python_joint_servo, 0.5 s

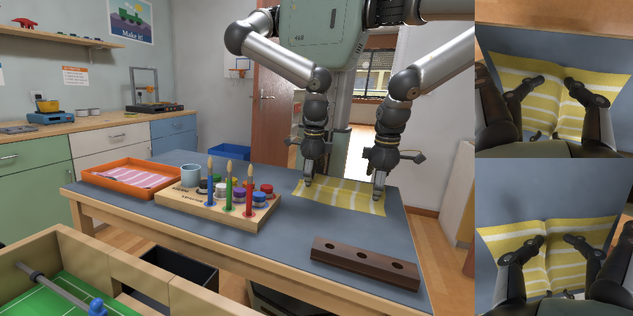R joints 73 -11 -117 84 -65 -6 -3, 313 107 22, -14 -2 -99, -98 -16 14, 30, tips 0 -25 145, 23 102 129, 0 23 147, -23 103 129. L joints 75 60 -123 120 -55 -21 -27, 286 299 22, -13 -2 -99, 98 17 -14, 31, tips 0 26 145, 23 -101 130, 0 -23 147, -23 -99 132. Torso joints 847. Base. Camera 1081 367 318, -77 -56 -29, -60 80 2
right.servo_j([1.279, -0.196, -2.038, 1.471, -1.141, -0.110, -0.049])
right.gripper.move(0.030)
right.move_thumb(0.000, -0.025, 0.145)
right.move_index(0.023, 0.102, 0.129)
right.move_middle(0.000, 0.023, 0.147)
right.move_ring(-0.023, 0.103, 0.129)
left.servo_j([1.307, 1.053, -2.146, 2.087, -0.958, -0.368, -0.472])
left.gripper.move(0.031)
left.move_thumb(0.000, 0.026, 0.145)
left.move_index(0.023, -0.101, 0.130)
left.move_middle(0.000, -0.023, 0.147)
left.move_ring(-0.023, -0.099, 0.132)
torso.move(0.847)
base.move(0.000, 0.000, 0.000)

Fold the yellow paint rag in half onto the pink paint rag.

right.servo_j([1.273, -0.196, -2.039, 1.466, -1.141, -0.100, -0.053])
right.gripper.move(0.026)
right.move_thumb(0.000, -0.020, 0.144)
right.move_index(0.023, 0.103, 0.129)
right.move_middle(0.000, 0.023, 0.146)
left.servo_j([1.301, 1.048, -2.149, 2.080, -0.961, -0.355, -0.472])
left.gripper.move(0.025)
left.move_thumb(0.000, 0.019, 0.144)
left.move_index(0.023, -0.102, 0.130)
left.move_ring(-0.023, -0.103, 0.129)
